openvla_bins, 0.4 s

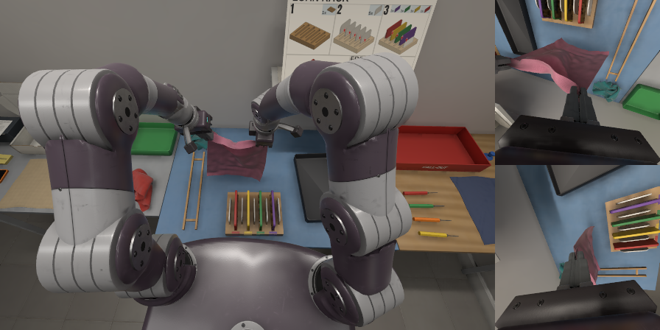R 52 -78 723, 2 25 97, -8 97 -25, 2. L -128 -97 716, 27 23 94, -96 7 26, 6. Base. Head 5 57. Camera 1676, 0 -54 -84

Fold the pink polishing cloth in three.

127 132 130 130 130 127 0 125 136 136 130 128 128 5 128 128 128 128 128
